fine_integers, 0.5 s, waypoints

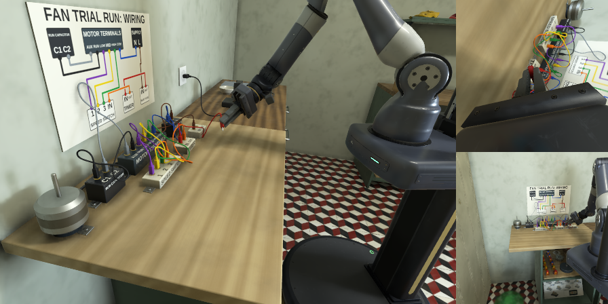R 559 -146 102, 70 37 -61, 39 51 77, 10. Base. Camera 649 649 388, -12 -89 -44, -99 10 6
55900,-14594,10193,9501,22077,9285,986,0,0,0

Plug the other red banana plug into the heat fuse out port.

56876,-23268,12352,6506,21263,3006,0,41,9,0
